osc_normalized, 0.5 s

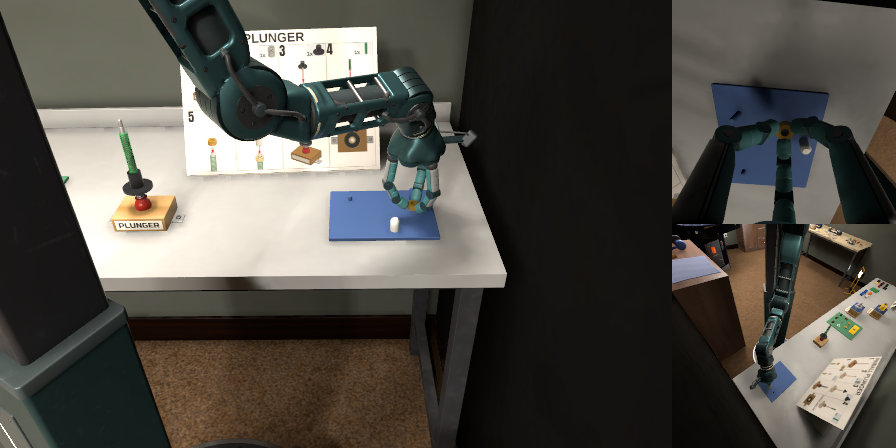R 501 -146 48, 2 0 -100, -99 -13 -2, 16, tips 0 -16 152, 15 9 152, -14 8 152. Base. Camera -256 -486 585, 67 46 -58, 55 -84 -2

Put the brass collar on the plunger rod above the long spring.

[-0.137, 0.457, 0.446, -0.098, -0.383, 0.281, 0.99, 0.000, 0.000, 0.000, 0.000, 0.000, 0.000, 0.000, 0.000, 0.000, 0.000, 0.000, 0.000]
